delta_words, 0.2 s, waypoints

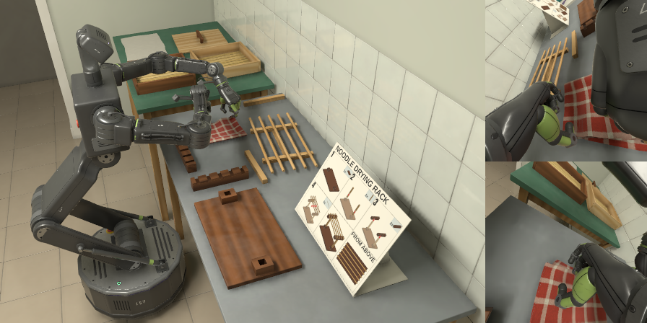R -234 1112 1866, 1 100 -2, -7 2 100, 29, tips 16 16 107, 16 77 108, 6 43 75, -10 40 66, -21 39 60. L -98 1107 1898, 1 100 -3, -65 3 76, 29, tips 16 -16 107, 16 -77 107, 7 -44 74, -10 -40 66, -21 -39 60. Base. Camera 1166, -2 59 81, 100 3 0

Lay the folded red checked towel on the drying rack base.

R right 11 near 49 tipaway 2 ccw 1 tipleft 1 open 1t500500500i500500500m500500500r500500501l500501500 L right 12 down 1 near 48 tipaway 2 cw 1 tipleft 1 close 1t499500500i499500500m500501499r500500500l501500500 B500500500
